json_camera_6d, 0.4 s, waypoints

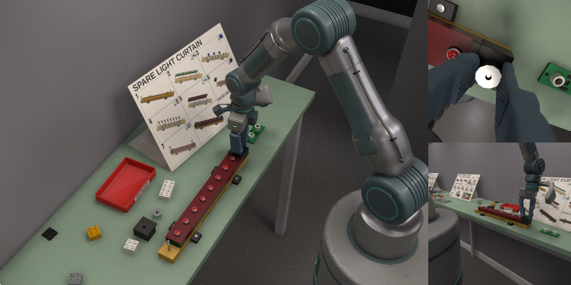R 82 1 1695, 1 70 71, 38 -66 65, 24. Base. Camera 1276, 0 -70 -71
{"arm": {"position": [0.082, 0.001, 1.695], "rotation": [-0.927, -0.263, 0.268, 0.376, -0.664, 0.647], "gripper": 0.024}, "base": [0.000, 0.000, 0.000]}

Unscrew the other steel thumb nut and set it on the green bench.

{"arm": {"position": [0.072, 0.002, 1.695], "rotation": [-0.880, 0.344, -0.329, -0.476, -0.621, 0.623], "gripper": 0.000}, "base": [0.001, 0.000, 0.000]}
